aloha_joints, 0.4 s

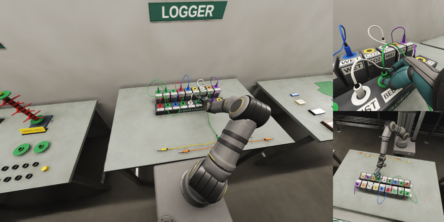R joints 51 45 26 104 -15 -18 48, 590 -199 915, 59 40 -71, 57 -82 1, 2, tips 16 30 104, 15 52 107, 6 38 53. Torso joints 577. Base. Camera 13 146 1545, 63 -10 -77, -16 -99 0
[0.883, 0.782, 0.458, 1.812, -0.263, -0.312, 0.830, 0.03, 0.016, 0.030, 0.104, 0.015, 0.052, 0.107, 0.006, 0.038, 0.053, 0.577, 0.000, 0.000, 0.000]

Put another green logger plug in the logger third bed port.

[0.881, 0.778, 0.458, 1.809, -0.260, -0.301, 0.831, 0.13, 0.014, 0.023, 0.104, 0.013, 0.058, 0.105, 0.006, 0.038, 0.054, 0.577, 0.000, 0.000, 0.000]
